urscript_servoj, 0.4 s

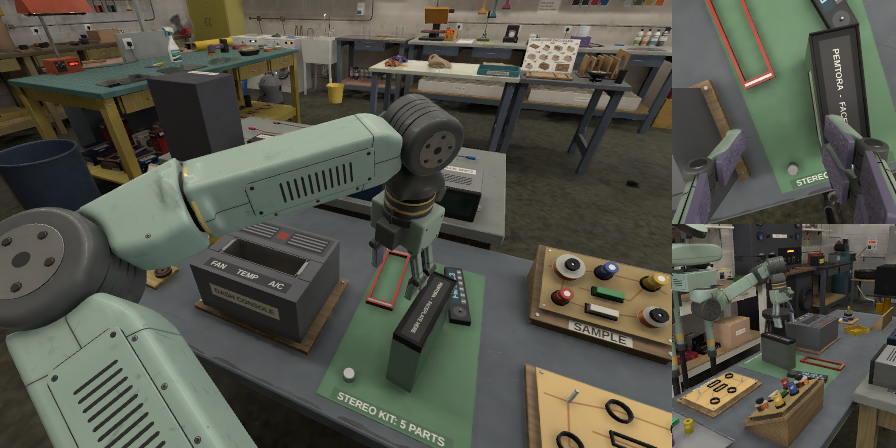R joints -73 110 67 120 69 94 -25, 631 56 184, 16 2 -99, -44 -89 -9, 67. Torso joints 602. Base. Camera 240 28 546, 77 26 -58, 32 -95 0
servoj([-1.2827, 1.9169, 1.1615, 2.0860, 1.2084, 1.6490, -0.4340])
rq_move(113)
set_torso([0.602])
set_base([0.000, 0.000, 0.0000])

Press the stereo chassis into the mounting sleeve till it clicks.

servoj([-1.1296, 1.9659, 1.2320, 2.0003, 1.0798, 1.6834, -0.6666])
